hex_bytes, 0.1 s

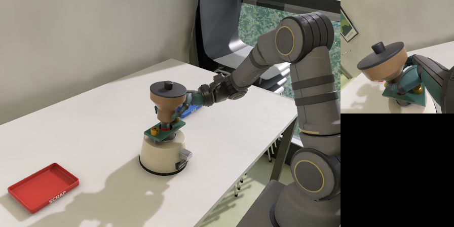R 16 430 748, -57 34 -75, -80 0 61, 42, tips 12 12 104, 20 66 105, 6 68 105. Base. Camera 1334, 3 50 87, 100 -6 0

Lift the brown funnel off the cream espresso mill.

7F37FB76C7CB801813A8A800800800800800800800800800800800800
